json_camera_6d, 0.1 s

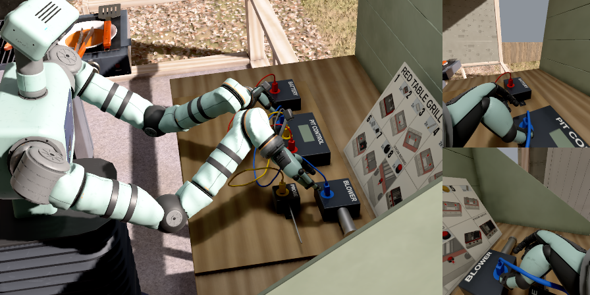R 224 78 1453, 75 46 47, 12 61 -79, 29, tips 13 9 104, 13 65 105, 6 36 62. L 153 -114 1709, 75 47 47, 14 58 -80, 31, tips 12 -7 103, 12 -65 105, 6 -37 62. Base. Camera 1936, -8 -80 -60
{"right": {"position": [0.224, 0.078, 1.453], "rotation": [0.646, -0.648, -0.403, 0.117, 0.606, -0.787], "gripper": 0.029, "thumb": [0.013, 0.009, 0.104], "index": [0.013, 0.065, 0.105], "middle": [0.006, 0.036, 0.062]}, "left": {"position": [0.153, -0.114, 1.709], "rotation": [0.649, -0.665, -0.370, 0.137, 0.580, -0.803], "gripper": 0.031, "thumb": [0.012, -0.007, 0.103], "index": [0.012, -0.065, 0.105], "middle": [0.006, -0.037, 0.062]}, "base": [0.000, 0.000, 0.000]}

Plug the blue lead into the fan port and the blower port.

{"right": {"position": [0.202, 0.069, 1.432], "rotation": [0.646, -0.648, -0.403, 0.115, 0.604, -0.789], "gripper": 0.032, "thumb": [0.013, 0.006, 0.103], "index": [0.013, 0.065, 0.105], "middle": [0.006, 0.037, 0.062]}, "left": {"position": [0.124, -0.134, 1.698], "rotation": [0.650, -0.665, -0.368, 0.139, 0.581, -0.802], "gripper": 0.030, "thumb": [0.013, -0.009, 0.104], "index": [0.012, -0.066, 0.105], "middle": [0.006, -0.037, 0.062]}, "base": [0.000, 0.000, 0.000]}
